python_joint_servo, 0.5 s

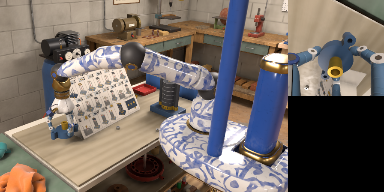R joints -61 63 -45 68 44 65 21, 524 362 104, 0 0 -100, 99 -12 0, 67, tips 0 -42 146, 35 20 146, -36 22 146. Torso joints 578. Base. Camera -420 961 737, 60 -70 -40, -75 -66 4
arm.servo_j([-1.060, 1.101, -0.785, 1.190, 0.769, 1.138, 0.368])
arm.gripper.move(0.067)
arm.move_thumb(0.000, -0.042, 0.146)
arm.move_index(0.035, 0.020, 0.146)
arm.move_middle(-0.036, 0.022, 0.146)
torso.move(0.578)
base.move(0.000, 0.000, 0.000)

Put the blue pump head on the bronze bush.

arm.servo_j([-1.121, 0.826, -0.963, 1.650, 0.748, 1.077, 0.446])
arm.gripper.move(0.052)
arm.move_thumb(0.000, -0.026, 0.143)
arm.move_index(0.016, 0.009, 0.140)
arm.move_middle(-0.017, 0.008, 0.140)
